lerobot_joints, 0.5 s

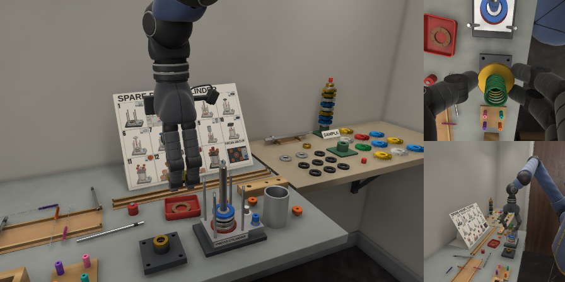R joints 146 4 -107 110 -55 47 26, 517 190 986, 0 1 -100, -100 5 0, 37, tips 0 -31 176, 15 30 178, -15 29 178. Torso joints 386. Base. Camera 56 308 1234, 86 -36 -36, -39 -92 -2
{"j1.pos": 145.8, "j2.pos": 4.3, "j3.pos": -107.0, "j4.pos": 110.3, "j5.pos": -54.8, "j6.pos": 47.1, "j7.pos": 25.8, "grip.pos": 25, "thumb_x.pos": 0.0, "thumb_y.pos": -30.7, "thumb_z.pos": 176.0, "index_x.pos": 15.2, "index_y.pos": 29.6, "index_z.pos": 177.9, "middle_x.pos": -15.2, "middle_y.pos": 28.6, "middle_z.pos": 177.6, "t1.pos": 385.7, "forward.pos": 0.0, "left.pos": 0.0, "turn_left.pos": 0.0}

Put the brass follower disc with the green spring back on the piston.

{"j1.pos": 149.1, "j2.pos": 11.9, "j3.pos": -109.4, "j4.pos": 114.9, "j5.pos": -56.7, "j6.pos": 49.4, "j7.pos": 20.8, "grip.pos": 15, "thumb_x.pos": 0.0, "thumb_y.pos": -18.3, "thumb_z.pos": 172.7, "index_x.pos": 15.2, "index_y.pos": 18.4, "index_z.pos": 174.7, "middle_x.pos": -15.2, "middle_y.pos": 19.9, "middle_z.pos": 175.5, "t1.pos": 385.5, "forward.pos": 0.0, "left.pos": 0.1, "turn_left.pos": 0.0}
